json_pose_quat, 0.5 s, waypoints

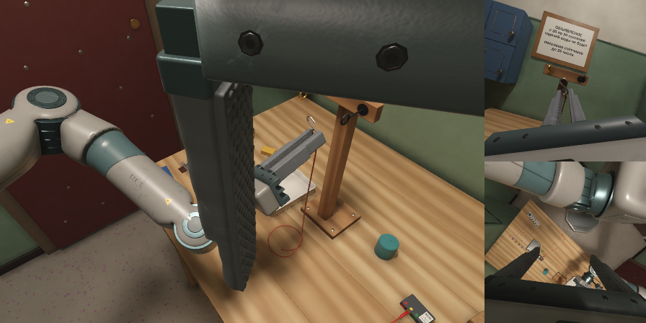R 258 -254 1368, 0 0 -100, 0 100 0, 128. L 634 -183 1147, 81 -55 21, -58 -70 42, 17. Camera 182 -219 1520, 67 26 -69, 32 -95 -5
{"right": {"position": [0.258, -0.254, 1.368], "rotation": [0.000, 0.000, -1.000, -0.001], "gripper": 0.128}, "left": {"position": [0.634, -0.183, 1.147], "rotation": [0.386, 0.626, -0.049, 0.675], "gripper": 0.017}}

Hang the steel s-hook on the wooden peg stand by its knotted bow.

{"right": {"position": [0.258, -0.255, 1.368]}, "left": {"position": [0.633, -0.225, 1.164], "rotation": [0.389, 0.630, -0.049, 0.670], "gripper": 0.000}}
